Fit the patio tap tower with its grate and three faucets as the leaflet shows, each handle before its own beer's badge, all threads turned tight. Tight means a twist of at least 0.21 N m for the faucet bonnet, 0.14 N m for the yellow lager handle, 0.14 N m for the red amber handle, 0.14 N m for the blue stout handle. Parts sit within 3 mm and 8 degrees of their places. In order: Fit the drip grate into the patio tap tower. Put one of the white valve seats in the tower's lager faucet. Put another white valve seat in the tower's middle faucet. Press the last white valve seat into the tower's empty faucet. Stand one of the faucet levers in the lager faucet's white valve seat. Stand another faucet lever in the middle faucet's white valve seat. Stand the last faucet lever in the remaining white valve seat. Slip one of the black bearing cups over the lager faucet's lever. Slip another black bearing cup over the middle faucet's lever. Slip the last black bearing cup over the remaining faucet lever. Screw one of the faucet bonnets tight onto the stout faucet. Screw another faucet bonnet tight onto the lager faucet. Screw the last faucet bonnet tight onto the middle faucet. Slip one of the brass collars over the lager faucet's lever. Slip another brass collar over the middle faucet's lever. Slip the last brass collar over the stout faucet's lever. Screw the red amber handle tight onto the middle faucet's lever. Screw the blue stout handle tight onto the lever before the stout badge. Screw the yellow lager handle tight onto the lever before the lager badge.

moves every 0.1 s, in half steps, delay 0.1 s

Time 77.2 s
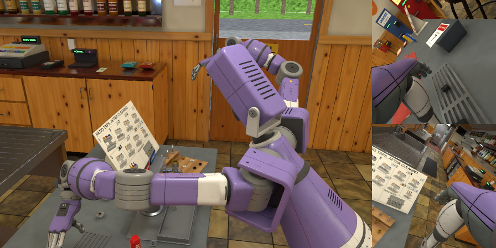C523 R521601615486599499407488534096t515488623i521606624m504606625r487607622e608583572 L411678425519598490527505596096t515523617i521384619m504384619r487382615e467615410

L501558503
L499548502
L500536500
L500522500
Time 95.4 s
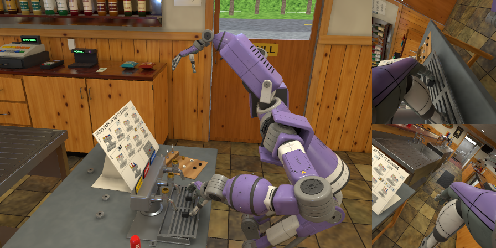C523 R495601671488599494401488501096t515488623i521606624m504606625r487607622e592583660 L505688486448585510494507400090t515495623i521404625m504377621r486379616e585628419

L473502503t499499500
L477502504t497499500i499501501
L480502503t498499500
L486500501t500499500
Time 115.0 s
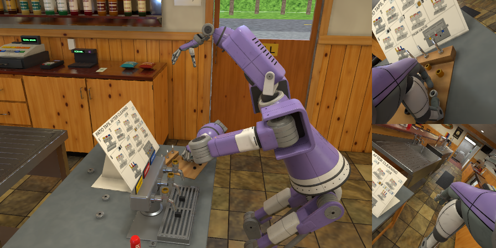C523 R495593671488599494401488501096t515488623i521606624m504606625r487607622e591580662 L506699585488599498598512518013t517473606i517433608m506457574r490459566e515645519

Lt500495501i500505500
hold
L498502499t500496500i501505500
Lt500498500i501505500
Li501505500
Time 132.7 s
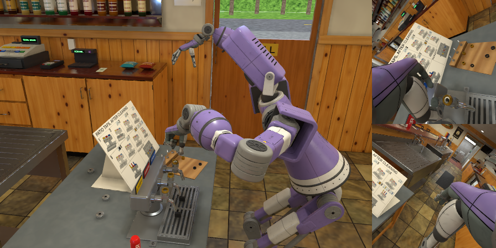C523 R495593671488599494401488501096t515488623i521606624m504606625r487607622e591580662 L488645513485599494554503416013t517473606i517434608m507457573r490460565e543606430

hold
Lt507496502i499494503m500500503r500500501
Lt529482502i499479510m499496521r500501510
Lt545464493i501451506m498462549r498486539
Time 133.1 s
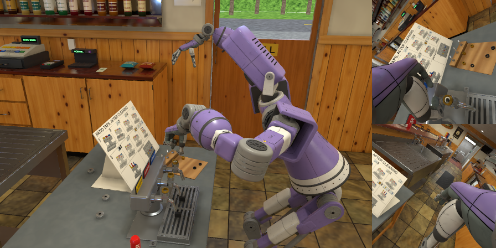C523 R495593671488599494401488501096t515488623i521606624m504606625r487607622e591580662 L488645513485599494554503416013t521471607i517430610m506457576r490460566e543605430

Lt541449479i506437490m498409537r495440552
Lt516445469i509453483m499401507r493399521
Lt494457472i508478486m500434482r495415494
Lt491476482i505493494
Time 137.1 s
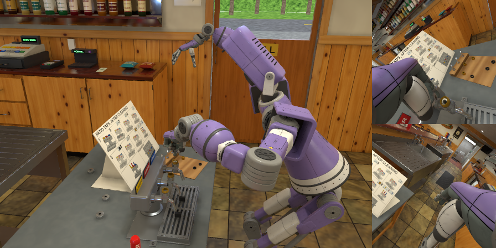C523 R495593671488599494401488501096t515488623i521606624m504606625r487607622e591580662 L488647512491599514553517417000t521456580i517452625m506456575r490460566e549610426

L501526503
L500520500
L500516500
L498510499
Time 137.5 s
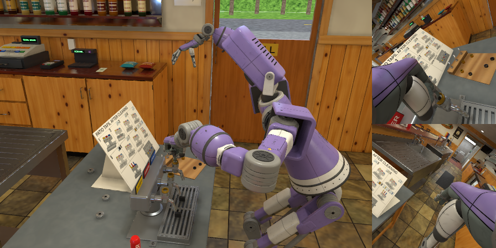C523 R495593671488599494401488501096t515488623i521606624m504606625r487607622e591580662 L488653513491598514553517417000t521456580i517452625m506456575r490460566e549612426

L500508500
L500510500
L501512498
L501512498
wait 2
L501506498
L501498498
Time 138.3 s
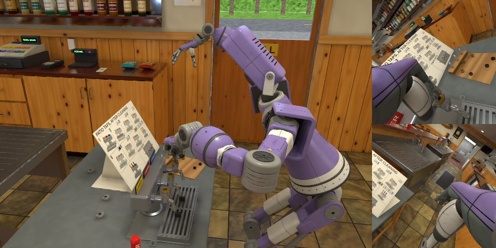C523 R496593671488599494401488501096t515488623i521606624m504606625r487607622e591580662 L488653513490598515553518417000t521456580i517453624m506456575r490460566e549612426

L500486500
L500472500e498486499
L500460500
L501456498
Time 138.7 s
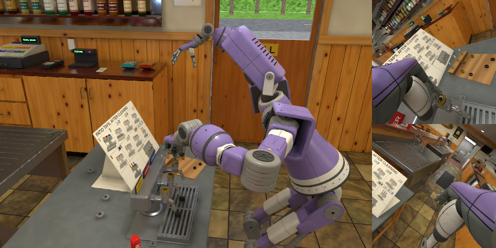C523 R495593671488599494401488501096t515488623i521606624m504606625r487607622e591580662 L488650513490598515553517417000t521456580i517452625m506456575r490460566e549611426

L501468498
L500484500
hold
hold
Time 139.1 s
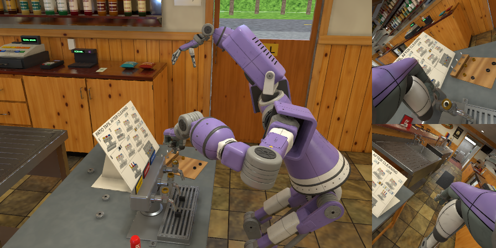C523 R495593671488599494401488501096t515488623i521606624m504606625r487607622e591580662 L488644513490598514553517417000t521456580i517452625m506456575r490460566e549609427

L500514500
L500528500
L500536500
L500532500
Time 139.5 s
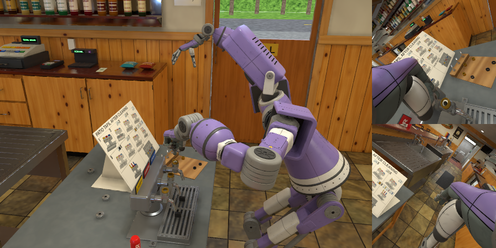C523 R495593671488599494401488501096t515488623i521606624m504606625r487607622e591580662 L488646513490598514553517417000t521456580i517452625m506456575r490460566e549610427

L499526502
L502520501
hold
L500504500
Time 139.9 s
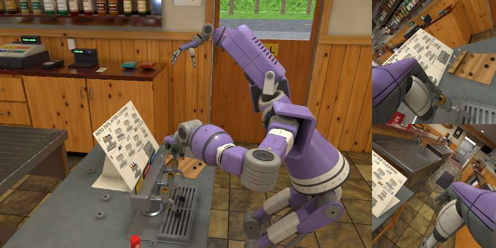C523 R495593671488599494401488501096t515488623i521606624m504606625r487607622e591580662 L488652513490598514553517417000t521456580i517452625m506456575r490460566e549611426

hold
hold
L500504500
L501506498
L501508498
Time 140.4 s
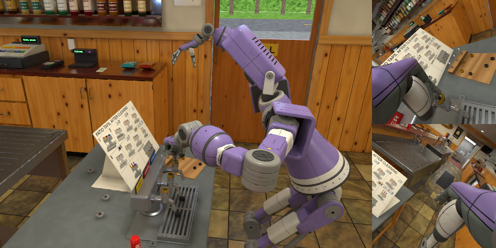C523 R495593671488599494401488501096t515488623i521606624m504606625r487607622e591580662 L488653513490598514553517417000t521456580i517452625m506456575r490460566e549611426

L501508498
L500510500
L500512500
hold
L501512498
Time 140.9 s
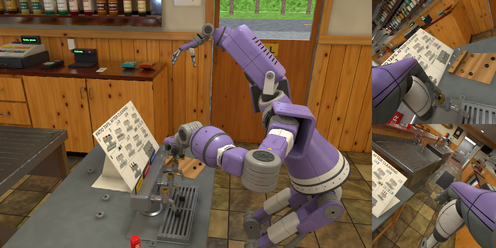C523 R496593671488599494401488501096t515488623i521606624m504606625r487607622e591580662 L488653513490598515553518417000t521456580i517453624m506456575r490460566e549612426

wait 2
L501504498
L501498498
L501498498
L500500496
L500502496
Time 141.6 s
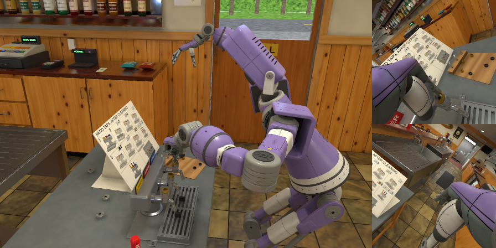C523 R495593671488599494401488501096t515488623i521606624m504606625r487607622e591580662 L488653513490598515553517417000t521456580i517452625m506456575r490460566e549612426

L499504497
L500506500
L500508500i500502499
hold
L501508498i501503499
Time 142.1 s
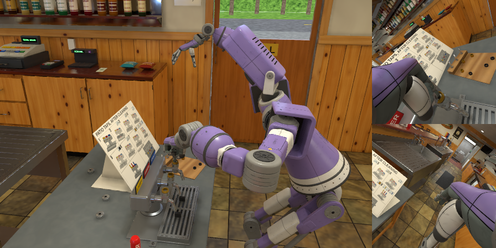C523 R495593671488599494401488501096t515488623i521606624m504606625r487607622e591580662 L488653513490598515553518417000t521456580i517451625m506456575r490460566e550612426

hold
Li501505499
Li500503499
L501504498
L501498498
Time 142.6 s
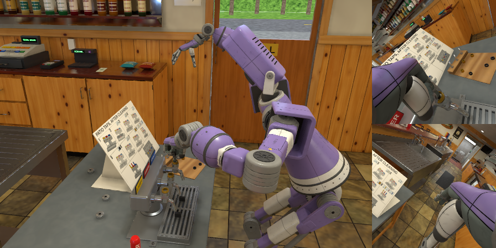C523 R495593671488599494401488501096t515488623i521606624m504606625r487607622e591580662 L488653513490598515553518417000t521456580i517452625m506456575r490460566e550612426

L501492498
L501490498
L500492500
Li500499500
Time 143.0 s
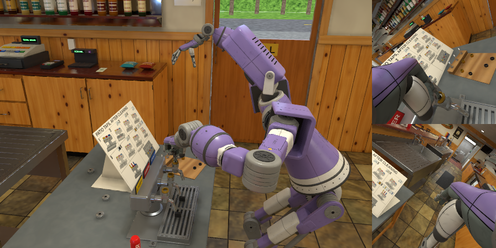C523 R495593671488599494401488501096t515488623i521606624m504606625r487607622e591580662 L488652512490598514553517417000t521456580i518454624m506456575r490460566e550612426

hold
hold
hold
L497504501
L497506501
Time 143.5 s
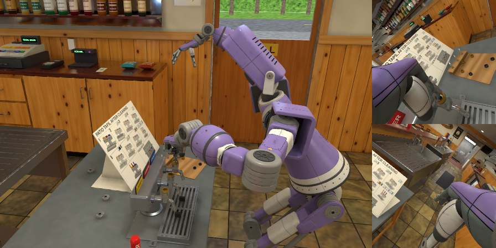C523 R495593671488599494401488501096t515488623i521606624m504606625r487607622e591580662 L488651512490598514553517417000t521456580i518455624m506456575r490460566e550611426

L500506500
L500506500
L500506500
L500506500
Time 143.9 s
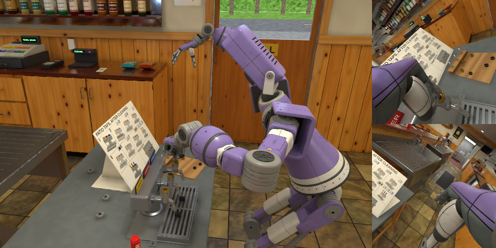C523 R495593671488599494401488501096t515488623i521606624m504606625r487607622e591580662 L488653513490598514553517417000t521456580i518455624m506456575r490460566e549612426

L500506500
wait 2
Li499497501
L501504503i499496501
hold
L500504504i499495502
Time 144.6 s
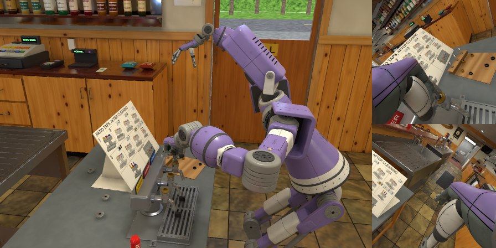C523 R495593671488599494401488501096t515488623i521606624m504606625r487607622e591580662 L488653513490598515553518417000t521456580i518455623m506456575r490460566e549612426

L500502504
hold
L498504504i499494502
L498504504i499493502
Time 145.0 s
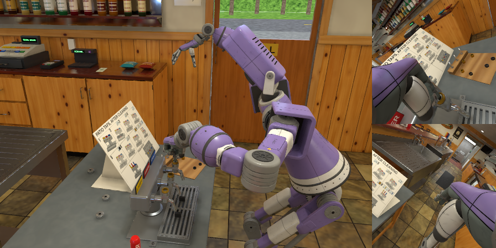C523 R495593671488599494401488501096t515488623i521606624m504606625r487607622e591580662 L488652513490598515553518417000t521456580i518455624m506456575r490460566e549612427

L498504504i499493502
Li499493502
hold
hold
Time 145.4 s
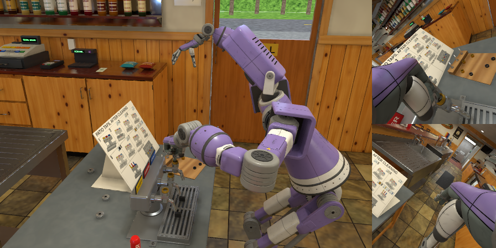C523 R495593671488599494401488501096t515488623i521606624m504606625r487607622e591580662 L487652513490598515553517417000t521456580i518454624m506456575r490460566e548612427

L499490502i498492502
L499474502
Re501500498 L499456502e499482502
L502452501i500501500
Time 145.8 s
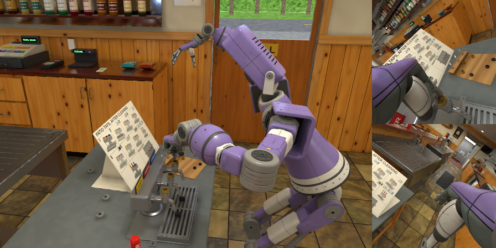C523 R495593671488599494401488501096t515488623i521606624m504606625r487607622e591580662 L487650514490598514553517417000t521456580i517450625m506456575r490460566e548611427

L502466501
Li500502500
hold
L498500499
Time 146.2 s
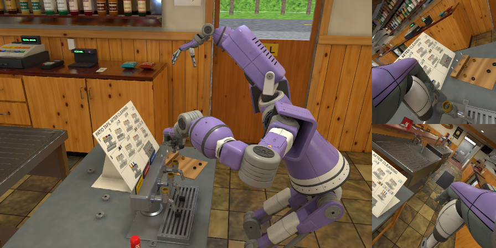C523 R495593671488599494401488501096t515488623i521606624m504606625r487607622e591580662 L487643514490598514553517417000t521456580i517451625m506456575r490460566e548609427

Li500499500
Lt500500508i499490503
Lt498508529i497471505
Lt496532542i497455502
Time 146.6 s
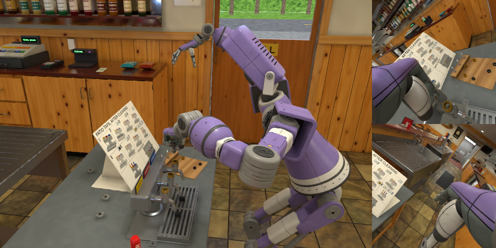C523 R495593671488599494401488501096t515488623i521606624m504606625r487607622e591580662 L487643514490598514553517417000t521456585i517448626m506456575r490460566e548609427

Lt495550533i499458498
Lt496547514i500468495
Lt498526501
Lt499511498
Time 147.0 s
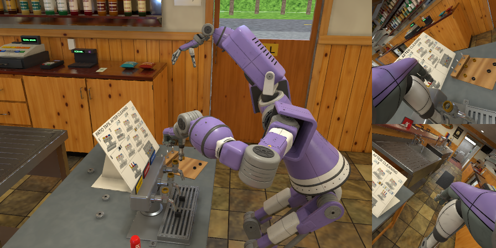C523 R495593671488599494401488501096t515488623i521606624m504606625r487607622e591580662 L487643514490598514553517417062t516505624i515401626m506456575r490460566e548609427

Lt500504499
hold
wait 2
L494498519498498499500t500490501i501504501
L488498539496496498500t499485502i500510502
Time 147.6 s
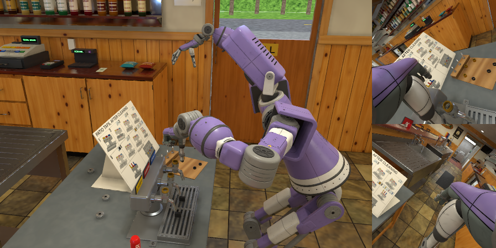C523 R495593671488599494401488501096t515488623i521606624m504606625r487607622e591580662 L487643514490598514553517417072t515512623i515395624m506456575r490460566e548609427

L484506555496496498500t500484501i500512501
L483514559496494498500t500487500i500508499
L483520559496494498500t500489500
L483522557496494498500t500487500i500506499e449488543
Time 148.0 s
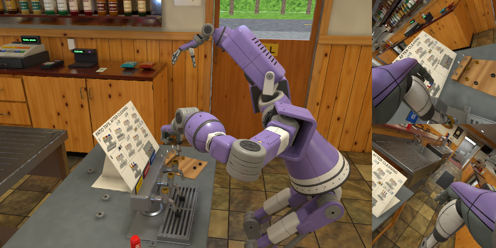C523 R495593671488599495401488501096t515488623i521606624m504606625r487607622e591580662 L484645523492599512556515419047t515494625i515409626m506456575r490460566e539607433

L484524555496494498500t500487500i500511500e453484545
L484524558496494498500t500490500i500513500e452492547
L484524558496494498500t500492500i500512500e453498549
L483524557497494496500t500492500i500512500e454496555
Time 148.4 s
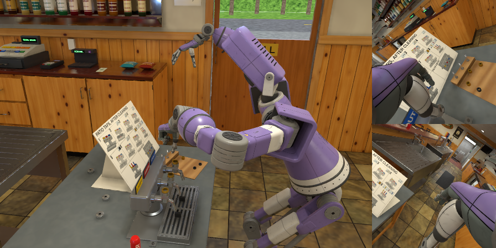C523 R495593671488599494401488501096t515488623i521606624m504606625r487607622e591580662 L481649535493599509560511421027t515480625i515420625m506456575r490460566e528605442

L484528555497494496500t500502500i500506500e458502552
L483526557496494498500t500500499i500502500m500500499r500500499e459504555
L484528555496494498500t500499500i500502500m501500500r500500501e462504557
L484528555496494498500t500499500i500502500m501500500r500500501
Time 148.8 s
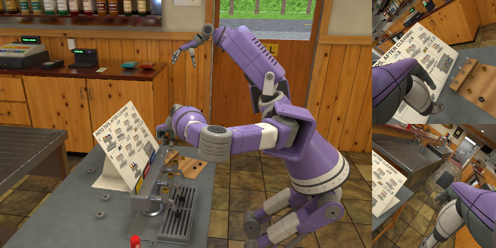C523 R495593671488599494401488501096t515488623i521606624m504606625r487607622e591580662 L478655546495600506563508423019t515477624i515430625m506456574r490460566e519605453

L484530555496494498500t500499500m500500499r500500499
L484530555496494498500t500498500i500502500m499500500r500500499
L485530553496494498500
L485532553496494498500m500500499
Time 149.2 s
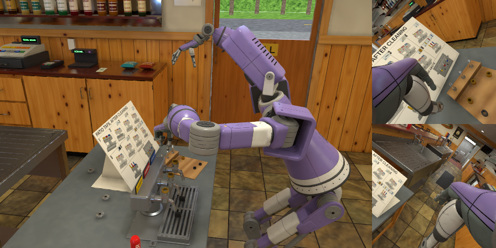C523 R495593671488599495401488501096t515488623i521606624m504606625r487607622e591580662 L474661557497600503567504426016t515475624i515432625m506456573r490460565e512606465

L485534553497494496500m500500501r500500501
L485534549499494497500t500499500i500502500m500500499r500499500
L487534541498496499500m500500501r500500501e487510548
L490534531498496499500t500498500r500500499
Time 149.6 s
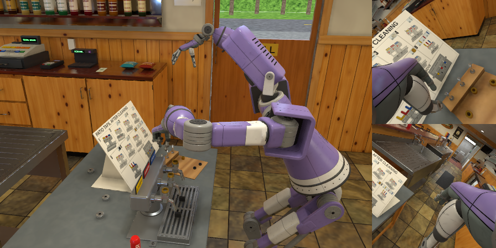C523 R495593671488599495401488501096t515488623i521606624m504606625r487607622e591580662 L471667568500600501570501428013t515473624i516433626m506457574r490460566e508610478

L494522519t500499500r500500501
hold
hold
hold
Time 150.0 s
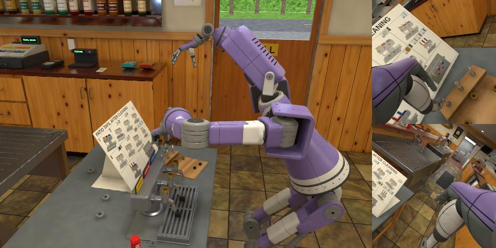C523 R495593671488599494401488501096t515488623i521606624m504606625r487607622e591580662 L470672572501600500571500430011t515472624i516434626m506457574r490460566e507611483

hold
L500522500
L498542499
L500550500
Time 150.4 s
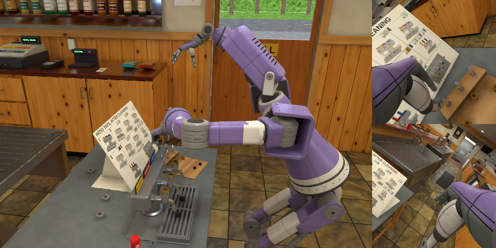C523 R495593671488599494401488501096t515488623i521606624m504606625r487607622e591580662 L470673572500600500571500430011t515472624i516434626m506457574r490460567e507612483

L500538500
L500524500
hold
hold
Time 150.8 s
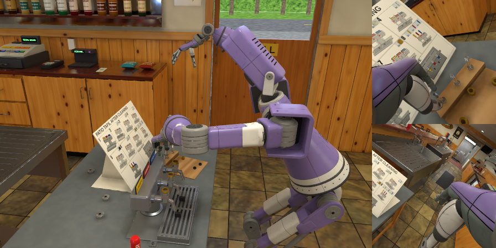C523 R495593671488599494401488501096t515488623i521606624m504606625r487607622e591580662 L470681572500600500571500430011t515472624i516434626m506457574r490460567e507617484

hold
Lt500495500i500505500
hold
Lt500495500i500506500
Lt499495500i500506500
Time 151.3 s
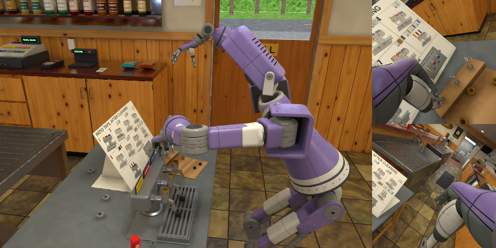C523 R495593671488599494401488501096t515488623i521606624m504606625r487607622e591580662 L470681572500600500571500430005t515467624i516438626m506457574r490460567e507617484

Li500506500
Lt500495500i501506500
Lt500495500i501506500
Lt501497499i501504499r500500499
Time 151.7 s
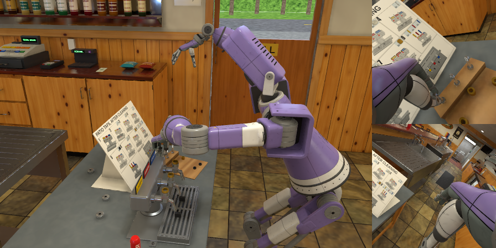C523 R495593671488599494401488501096t515488623i521606624m504606625r487607622e591580662 L470681572500600500571500430000t515464625i516444626m506456574r490460567e507617484

Lt501496498i501505498m500500497r500500497
Lt501495498
Lm500500497r500500497
L500500500499502502500m500500497r500500497
